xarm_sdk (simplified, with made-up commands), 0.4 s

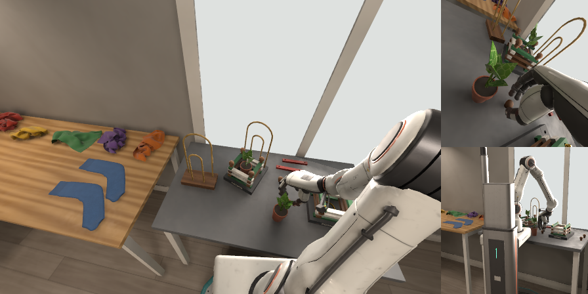R 446 -143 51, 0 1 -100, 76 65 0, 32, tips 21 40 177, 34 93 179, 9 93 178, -14 57 94, -30 56 85. Base. Camera 22 159 792, 71 3 -70, 4 -100 0
arm.set_servo_cartesian([445.6, -143.3, 51.4, 179.8, -0.3, 130.3])
arm.set_gripper_position(201)
arm.move_thumb(21.5, 39.7, 176.8)
arm.move_index(33.6, 93.2, 178.5)
arm.move_middle(8.8, 93.2, 178.1)
arm.move_ring(-13.9, 57.1, 94.0)
arm.move_little(-29.9, 55.8, 84.9)
base.move(0.0, 0.0, 0.0)

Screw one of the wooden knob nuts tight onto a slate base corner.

arm.set_servo_cartesian([443.3, -143.5, 34.2, 179.8, -0.3, 130.3])
arm.set_gripper_position(200)
arm.move_thumb(21.7, 39.9, 177.1)
arm.move_middle(8.8, 93.4, 178.2)
arm.move_ring(-14.0, 57.0, 94.1)
arm.move_little(-29.5, 55.8, 85.0)
base.move(0.1, 0.0, 0.0)
